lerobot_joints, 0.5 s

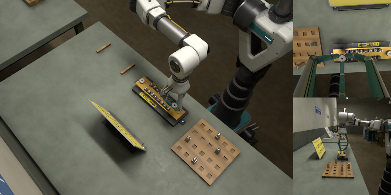R joints 101 31 -86 125 99 -94 -153, 462 -20 96, 0 0 -100, -40 -92 0, 21, tips 0 -17 199, 15 8 199, -15 9 199. Torso joints 311. Base. Camera 878 383 1090, -29 -43 -85, -83 56 0
{"j1.pos": 100.7, "j2.pos": 31.4, "j3.pos": -85.5, "j4.pos": 124.8, "j5.pos": 99.1, "j6.pos": -93.7, "j7.pos": -152.9, "grip.pos": 12, "thumb_x.pos": 0.0, "thumb_y.pos": -17.0, "thumb_z.pos": 198.5, "index_x.pos": 14.7, "index_y.pos": 8.4, "index_z.pos": 199.3, "middle_x.pos": -14.9, "middle_y.pos": 9.1, "middle_z.pos": 199.2, "t1.pos": 310.6, "forward.pos": 0.0, "left.pos": 0.0, "turn_left.pos": 0.0}

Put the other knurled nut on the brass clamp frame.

{"j1.pos": 98.3, "j2.pos": 28.9, "j3.pos": -87.3, "j4.pos": 125.6, "j5.pos": 95.8, "j6.pos": -91.7, "j7.pos": -149.7, "grip.pos": 4, "thumb_x.pos": 0.0, "thumb_y.pos": -11.6, "thumb_z.pos": 197.3, "index_x.pos": 5.7, "index_y.pos": 3.4, "index_z.pos": 196.3, "middle_x.pos": -4.9, "middle_y.pos": 3.9, "middle_z.pos": 196.2, "t1.pos": 310.7, "forward.pos": 0.0, "left.pos": 0.1, "turn_left.pos": 0.0}
